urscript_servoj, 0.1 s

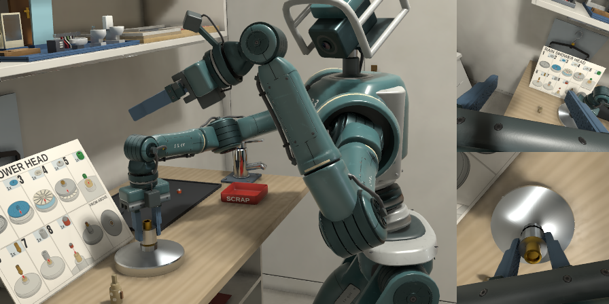R joints 75 -9 -71 55 -115 98 107, 512 82 75, 0 -1 -100, -74 -67 1, 39. L joints 24 76 37 115 -92 89 13, 402 436 446, 88 -17 -44, -17 -98 3, 110. Torso joints 370. Base. Camera 201 1369 606, 8 -96 -25, -100 -7 -4
servoj([1.3022, -0.1530, -1.2417, 0.9583, -2.0133, 1.7169, 1.8698]) # right
rq_move(166) # right
servoj([0.4194, 1.3179, 0.6472, 2.0020, -1.6100, 1.5549, 0.2201]) # left
rq_move(0) # left
set_torso([0.370])
set_base([0.000, 0.000, 0.0000])

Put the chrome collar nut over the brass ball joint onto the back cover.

servoj([1.2787, -0.1587, -1.1976, 0.9537, -2.0530, 1.7284, 2.3507]) # right
rq_move(189) # right
servoj([0.4188, 1.3182, 0.6459, 2.0010, -1.6101, 1.5535, 0.2196]) # left
